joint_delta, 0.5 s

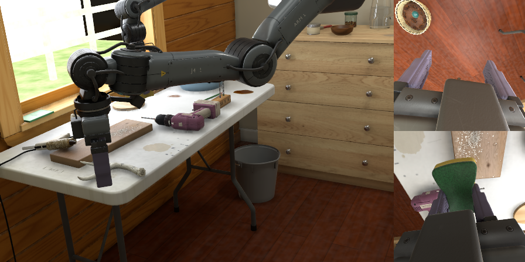R joints 69 56 -85 88 -76 -11 72, 481 -378 909, 0 0 -100, 73 -68 0, 43. L joints 45 10 12 56 -9 -102 -7, 644 400 962, 0 0 -100, 0 -100 0, 94. Torso joints 659. Base. Camera 633 1309 1362, -19 -92 -35, -97 23 -7

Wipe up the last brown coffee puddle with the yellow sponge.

R500500500501499499501498 L498499500502500499500500 B490490504
